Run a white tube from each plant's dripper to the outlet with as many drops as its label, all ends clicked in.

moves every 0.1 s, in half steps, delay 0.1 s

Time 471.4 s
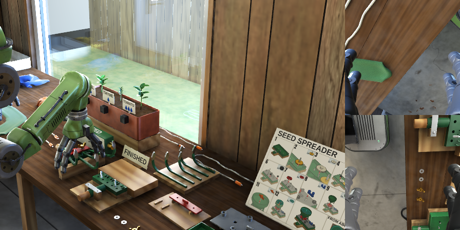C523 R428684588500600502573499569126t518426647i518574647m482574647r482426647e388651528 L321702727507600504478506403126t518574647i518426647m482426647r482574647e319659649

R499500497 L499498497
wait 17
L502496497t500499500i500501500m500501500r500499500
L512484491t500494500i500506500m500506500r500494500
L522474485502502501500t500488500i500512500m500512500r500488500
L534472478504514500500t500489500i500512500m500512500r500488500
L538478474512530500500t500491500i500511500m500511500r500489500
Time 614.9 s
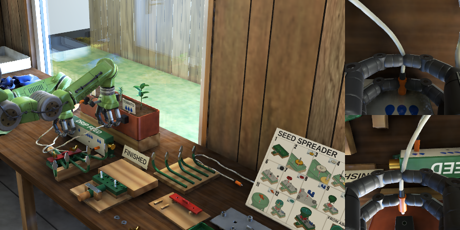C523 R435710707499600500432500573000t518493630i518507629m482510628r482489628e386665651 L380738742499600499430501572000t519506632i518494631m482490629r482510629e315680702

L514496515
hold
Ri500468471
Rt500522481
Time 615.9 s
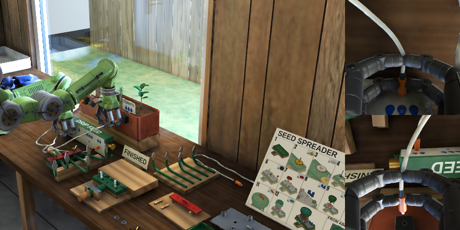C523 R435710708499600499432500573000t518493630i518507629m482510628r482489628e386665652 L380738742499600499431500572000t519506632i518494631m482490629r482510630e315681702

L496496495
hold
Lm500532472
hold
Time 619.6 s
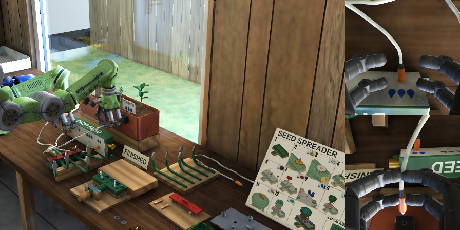C523 R435710708499600500432500573000t518493630i518507629m482510628r482489628e386665651 L379728742500600499431500572041t518529630i518471630m482471630r482528630e314678701

L497414498517500480500
L496420500521500473500
L496426500523500469500r500501501
L498426503524498467500r500502501
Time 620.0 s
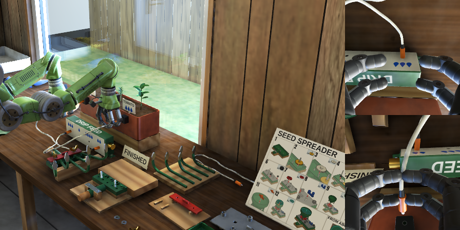C523 R435710708499600499432500573000t518493630i518507629m482510628r482489628e386665651 L379711742513599509431503572041t518529630i518471630m482471630r482527630e309676698

L502430508523498469500
L506432513523500469500
L513436521523500469500
L517442531524500467500
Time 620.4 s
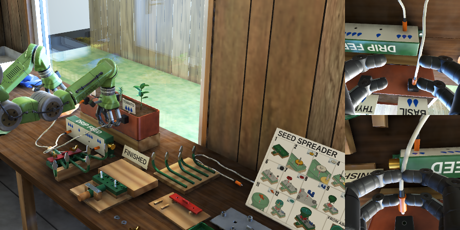C523 R435710708499600500432500573000t518493630i518507629m482510628r482489628e386665651 L380697744533592523431506573041t518528630i518471630m482471630r482529631e302680694

L519456539523500469500
L520472542522500471500
L519484539519500476500
L515494530513500482500
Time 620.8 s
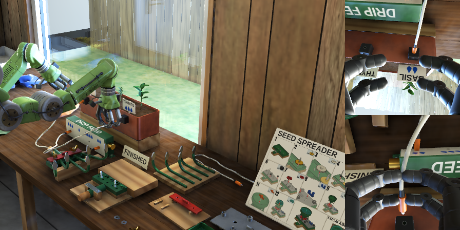C523 R435710708499600500432500573000t518493630i518507629m482510628r482489628e386665651 L385686752554575538434510574041t518528630i518471630m482471630r482529631e300685693

L509498517509500489500
L501500505
hold
hold
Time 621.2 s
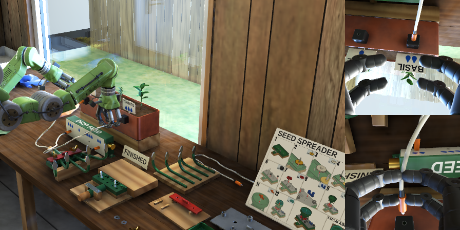C523 R435710708499600499432500573000t518493630i518507629m482510628r482489628e386665651 L388685757560567543435511575041t518528630i518471630m482471630r482529631e299687693

hold
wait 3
L501498498
hold
hold
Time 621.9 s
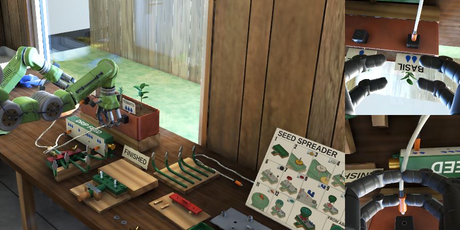C523 R435710708499600500432500573000t518493630i518507629m482510628r482489628e386665651 L388685757560567543434511575041t518528630i518471630m482471630r482529631e299687693

hold
R505496507498498499500
R513494517
R515496518500498500500
R512498512
